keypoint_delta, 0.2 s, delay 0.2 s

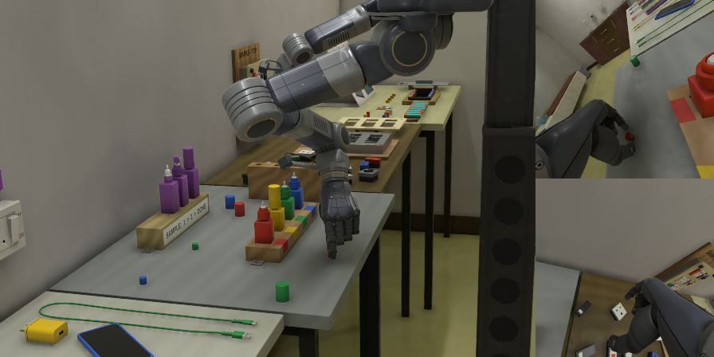R -19 405 2116, -1 100 0, -69 0 72, 47, tips 15 4 124, 15 89 125, 6 43 74, -10 40 66, -22 39 60. L 111 558 1493, 0 100 0, -5 0 100, 13, tips 15 -27 125, 16 -67 125, 7 -44 74, -10 -40 66, -21 -39 59. Base. Camera 576, -1 26 97, 100 4 0

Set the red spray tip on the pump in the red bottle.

R500500500497500503503500496t500501500i500500500m500500500r500500500l500500500 L499502500500499491499499511t501493500i500505500m500500500r500500500l500500500 B500500500
